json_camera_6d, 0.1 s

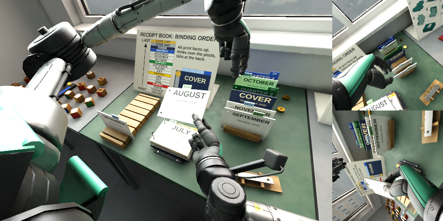R 84 23 419, -35 -77 54, 49 34 80, 0, tips 15 40 124, 23 54 125, 7 53 125, -10 42 57, -22 42 51. L 189 -104 406, 16 86 48, -57 48 -67, 14, tips 15 -32 124, 24 -62 126, 6 -61 125, -10 -40 63, -22 -39 59. Base. Head 38 36. Camera 1239, -12 -71 -70
{"right": {"position": [0.084, 0.023, 0.419], "rotation": [0.800, -0.542, -0.256, 0.489, 0.343, 0.802], "gripper": 0.000, "thumb": [0.015, 0.040, 0.124], "index": [0.023, 0.054, 0.125], "middle": [0.007, 0.053, 0.125], "ring": [-0.010, 0.042, 0.057], "little": [-0.022, 0.042, 0.051]}, "left": {"position": [0.189, -0.104, 0.406], "rotation": [0.809, 0.163, -0.565, -0.566, 0.477, -0.672], "gripper": 0.014, "thumb": [0.015, -0.032, 0.124], "index": [0.024, -0.062, 0.126], "middle": [0.006, -0.061, 0.125], "ring": [-0.010, -0.040, 0.063], "little": [-0.022, -0.039, 0.059]}, "base": [0.000, 0.000, 0.000], "head": [0.663, 0.623]}

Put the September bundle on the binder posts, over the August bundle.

{"right": {"position": [0.071, 0.037, 0.424], "rotation": [0.869, -0.481, -0.117, 0.389, 0.517, 0.763], "gripper": 0.000, "thumb": [0.018, 0.062, 0.115], "index": [0.021, 0.043, 0.121], "middle": [0.006, 0.043, 0.120], "ring": [-0.010, 0.042, 0.057], "little": [-0.021, 0.041, 0.051]}, "left": {"position": [0.232, -0.077, 0.406], "rotation": [0.839, 0.229, -0.495, -0.527, 0.571, -0.630], "gripper": 0.014, "thumb": [0.015, -0.032, 0.124], "index": [0.024, -0.062, 0.126], "middle": [0.006, -0.061, 0.125], "ring": [-0.010, -0.040, 0.065], "little": [-0.022, -0.039, 0.059]}, "base": [0.000, 0.000, 0.000], "head": [0.662, 0.623]}
